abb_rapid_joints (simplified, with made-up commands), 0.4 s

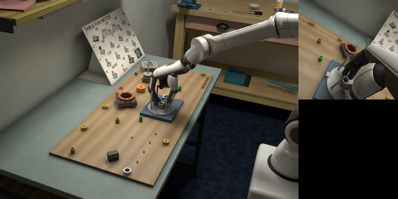R joints 10 -2 121 8 29 -23, 598 -40 61, 1 8 -100, 100 -9 1, 22, tips 21 44 177, 34 88 178, 9 87 177, -14 61 79, -31 59 72. Torso joints 335. Base. Camera 213 1103 766, 31 -81 -50, -92 -38 4
MoveAbsJ [9.9,-2.0,120.6,8.1,29.2,-22.6], v10, fine, tool0;
g_MoveTo 22.3;
Set_thumb [21.0,44.2,176.8];
Set_index [33.9,88.2,178.4];
Set_middle [8.8,87.5,177.3];
Set_ring [-14.2,61.0,79.4];
Set_little [-31.1,59.2,72.3];
Set_torso [335.2];
Set_base [0.0,0.0,0.0];

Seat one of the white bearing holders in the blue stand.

MoveAbsJ [9.5,-3.9,122.0,7.8,27.2,-21.5], v20, fine, tool0;
g_MoveTo 18.5;
Set_thumb [21.0,48.2,176.8];
Set_index [33.9,84.2,178.4];
Set_middle [8.7,85.8,177.9];
Set_ring [-14.3,57.0,93.5];
Set_little [-30.3,55.1,84.2];
Set_base [-0.2,-0.3,0.0];
